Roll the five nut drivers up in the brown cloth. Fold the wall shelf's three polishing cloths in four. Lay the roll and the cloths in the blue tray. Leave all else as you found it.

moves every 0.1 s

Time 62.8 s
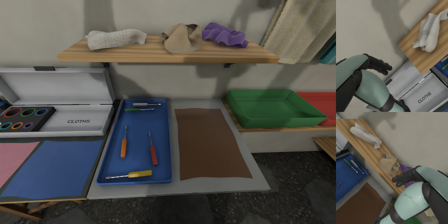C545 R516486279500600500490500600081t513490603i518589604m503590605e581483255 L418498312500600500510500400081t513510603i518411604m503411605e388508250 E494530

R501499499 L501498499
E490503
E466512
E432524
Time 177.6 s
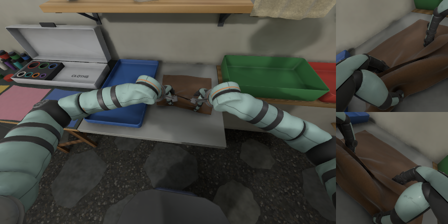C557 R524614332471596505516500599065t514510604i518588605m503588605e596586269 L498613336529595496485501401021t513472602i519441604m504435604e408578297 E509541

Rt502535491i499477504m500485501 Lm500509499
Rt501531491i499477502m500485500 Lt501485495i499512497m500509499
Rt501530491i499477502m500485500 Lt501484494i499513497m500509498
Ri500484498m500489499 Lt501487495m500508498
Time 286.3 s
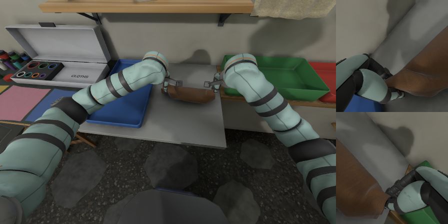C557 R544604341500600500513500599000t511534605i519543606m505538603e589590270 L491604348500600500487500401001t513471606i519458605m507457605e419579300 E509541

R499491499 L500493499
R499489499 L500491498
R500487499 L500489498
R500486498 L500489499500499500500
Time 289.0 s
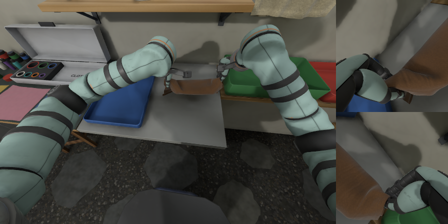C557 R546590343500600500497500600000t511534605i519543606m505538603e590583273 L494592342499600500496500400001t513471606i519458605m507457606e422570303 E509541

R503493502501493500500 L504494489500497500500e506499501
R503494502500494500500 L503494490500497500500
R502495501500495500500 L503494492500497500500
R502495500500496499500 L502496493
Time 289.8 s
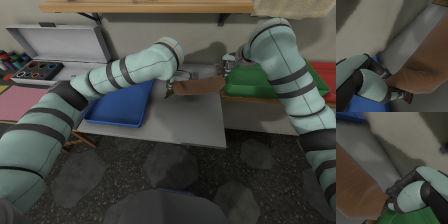C557 R548588345500600500484500599000t511534605i519543606m505538603e592582273 L496590337499600500501500400001t513471606i519458605m507457606e425567304 E509541

hold
hold
B500500503
B500500511
B500500524
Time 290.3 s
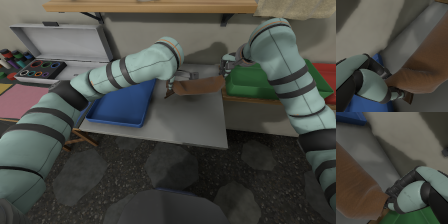C557 R548588345500600500484500599000t511534605i519543606m505538603e592582272 L496590337499600500501500400001t513471606i519458605m507457606e425567305 E509541

B500500537
B500500549
Lt504466483 B500500559
B500500566
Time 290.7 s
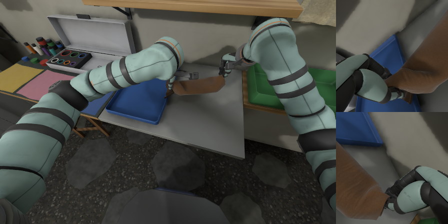C557 R548588345501600500484500599000t511534605i519543606m505538603e593582271 L496590337499600500501500400001t513471605i519458605m507457606e427567306 E509541

B500500570
B500500572
B500500571
L500498498500499500500 B500500569
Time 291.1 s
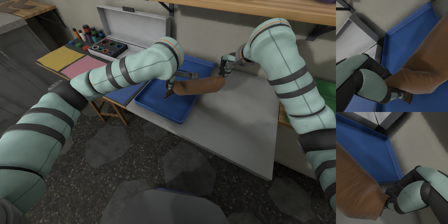C557 R548588345501600500484500599000t511534604i519543606m505538603e594582270 L496590337499600500502500400001t512471605i518458605m507457606e428567306 E509541

B500500563
L500498499500500500500 B500500554
B500500544
L500498498 B500500532
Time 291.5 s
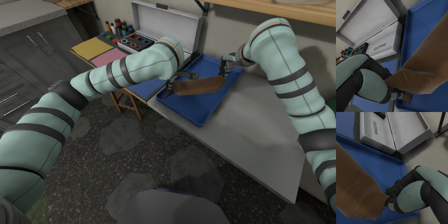C557 R548588345501600500484500599000t511534604i519543606m505538603e593582272 L496590337500600500502500400001t512471605i518458605m507457606e427567305 E509541

Lm497511494 B500500519
hold
hold
B500500500
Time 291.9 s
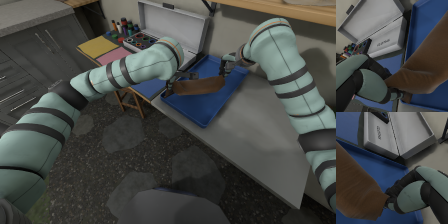C557 R548588345501600500484500599000t511534604i519543606m505538603e592582273 L496590337499600500502500400001t511471605i518458605m505457606e425567305 E509541

hold
hold
hold
hold
hold
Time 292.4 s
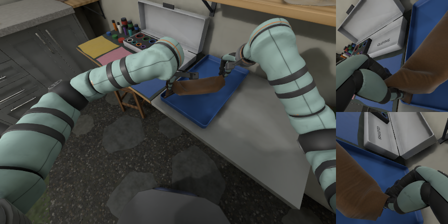C557 R548588345501600500484500599000t511534604i519543606m505538603e592582273 L496590337499600500502500400001t511471605i518458605m504457606e425567305 E509541

hold
hold
hold
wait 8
R501498500500499500500 L502498497500499500500
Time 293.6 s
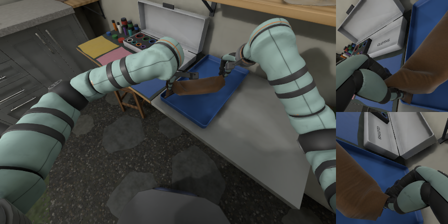C557 R548588345501600500484500599000t511534604i519543606m505538603e592582273 L496590337499600500502500400001t511471605i518458605m504457606e425567305 E509541

R503498502500497500500 L505498495500498500500
R505498504500495500500 L509498493500497500500
R506498505500494500500 L512498492500496500500
R507498506500493500500 L514499491500496500500
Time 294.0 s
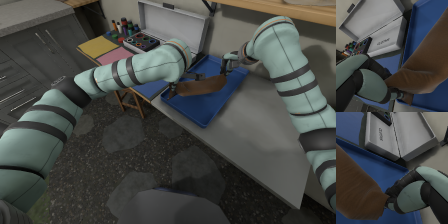C557 R550588347501600500478500597000t511534604i519543606m505538603e592582273 L500590335499600500506500400001t511471605i518458605m504457606e429565306 E509541

R508499507501493500500 L515499490500495499500
R508499507501493500500 L515498490500495499500
R508499506500492500500 L515498490500495500500
R507499506500492500500 L515499490500495500500e518483503
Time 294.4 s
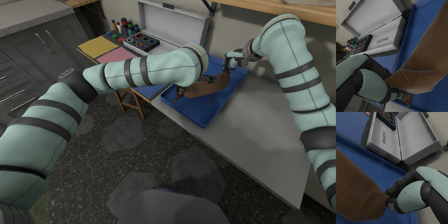C557 R554588351500600500466500594000t511534604i519543606m505538603e592581273 L506591331500600500514500401001t511471605i518458605m504457606e436560307 E509541

R507499505500492501500 L515499490500495500500e518482502
R500499499500500500500 L499498499500500500500e501503500
L493499504e492512499
hold
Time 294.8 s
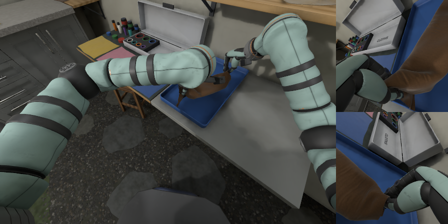C557 R554588352500600501463500593000t511534604i519543606m505538603e592581274 L508591330499600500516500401001t511471605i518458605m504457606e438557308 E509541

R499498500
hold
hold
hold
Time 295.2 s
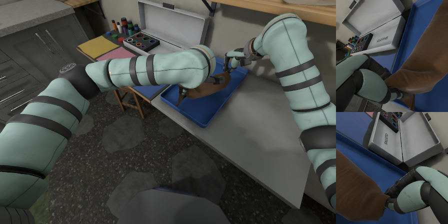C557 R554588352500600501463500593000t511534604i519543606m505538603e592581274 L508591330499600500516500401001t511471605i518458605m504457606e438558308 E509541

hold
hold
hold
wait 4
R499498499500500499500 L499499497
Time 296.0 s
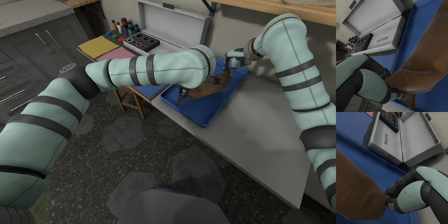C557 R554588352500600501463500593000t511534604i519543606m505538603e592581274 L508591330499600500516500401001t511471605i518458605m504457606e438558308 E509541

R499498498501499498500 L499499493500499500500e500492501
R499499497502498496500 L500499490500498500500e501487501
R499499495502498495500 L500498487500497499500e502487501
R498499495502498495500 L501499485500497499500e504488500
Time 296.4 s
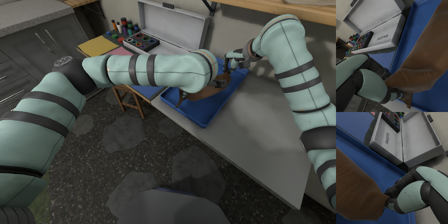C557 R554589351506600503461500592000t511534604i519543606m505538603e592581273 L508591326500600500519500402001t511471605i518458605m504457606e438552308 E509541

R499500496502497495500 L502500486500497500500e506488500
R500500497502496495500 L505499487500497500500e509488500
R500501497502496495500 L507500488500496500500e512489500
R501500498502496495500 L508500489500496500500e513485499
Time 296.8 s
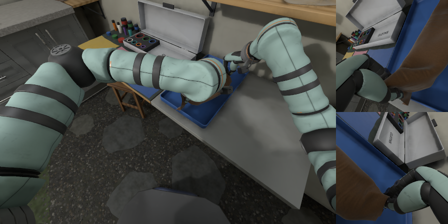C557 R554590350512599506457500590000t511534604i519543606m505538603e593582273 L510592322500600500523500403001t511471605i518458605m504457606e442546308 E509541

R501500498502495496500 L509500489500496500500e514484498
R501500497502494496500 L509499489500496500500e516487497
R502501497502494496500 L509499489499497499500e515488497
R502501498502495497500 L510500489500497499500e516488496
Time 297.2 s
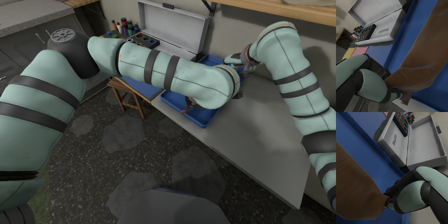C557 R555591350519598511449500586000t511534604i519542606m505538603e594583272 L515593317500600500529500404001t511471605i518458605m504457606e449538307 E509541

R502501499502495497500 L510501490500496500500e517491496
R503502500502494497500 L510501491500497500500e517491495
R504503500502494497500 L510503492500497500500e517489494
R504503500502494498500 L510502494500497500500e515490494
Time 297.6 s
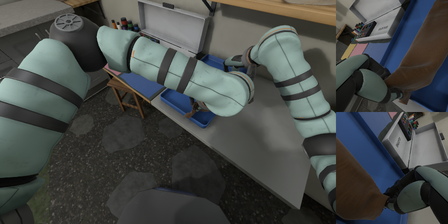C557 R557592350522596516442500581000t511534604i519542606m505538603e594584270 L520595313500600500535500406001t511471605i518458605m504457606e457532304 E509541

R503504500501494499500 L509502495e513494495
R503502501501496499500 L507501496500499499500e510496496
R502501501501497499500 L504501498500499499500e508498497
L502500498500499500500e504501499
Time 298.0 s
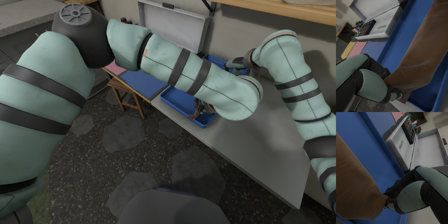C557 R559595351522596519436500577000t511534604i519542606m505538603e595585269 L523596312500600500537500407001t510471605i518458605m504457606e462529302 E509541

hold
hold
hold
hold
